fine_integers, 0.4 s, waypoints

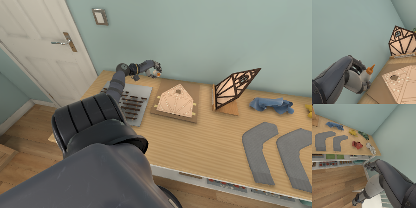R 324 -487 409, 0 0 -100, 100 0 0, 96, tips 15 -12 123, 21 106 124, 4 106 125, -13 107 122, -28 104 102. L 483 595 164, 62 -14 -77, -78 -2 -63, 29, tips 15 -22 124, 21 -65 126, 4 -67 126, -12 -64 122, -28 -61 109. Base. Head 55 50. Camera 94 63 652, 37 52 -77, 82 -58 0
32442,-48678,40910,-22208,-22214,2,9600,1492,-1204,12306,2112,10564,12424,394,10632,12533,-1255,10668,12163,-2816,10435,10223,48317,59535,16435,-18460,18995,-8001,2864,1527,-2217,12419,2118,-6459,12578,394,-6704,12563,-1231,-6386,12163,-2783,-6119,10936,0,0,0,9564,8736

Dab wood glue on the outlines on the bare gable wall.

32442,-48716,40898,-22212,-22215,5,9600,1492,-1200,12307,2112,10562,12425,393,10631,12533,-1256,10666,12164,-2816,10434,10224,44842,63326,14353,-23280,15888,-13142,1335,1567,-3115,12243,2050,-5807,12462,414,-6533,12545,-1240,-6237,12087,-2764,-6170,10933,-2,1,-3,9547,8730
